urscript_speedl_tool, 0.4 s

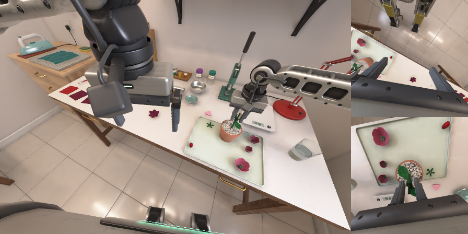R 264 382 326, 0 100 0, -93 0 36, 24. L -61 196 156, 0 100 0, -99 0 12, 110. Base. Camera 1307, 0 75 66, 100 0 0

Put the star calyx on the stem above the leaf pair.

speedl(in_tool([-0.002, 0.004, -0.072, 0.00, 0.00, 0.00]), a=5) # right
rq_move(199) # right
speedl(in_tool([0.000, 0.000, 0.000, 0.00, 0.00, 0.00]), a=5) # left
rq_move(0) # left
set_base([0.000, 0.000, 0.000])
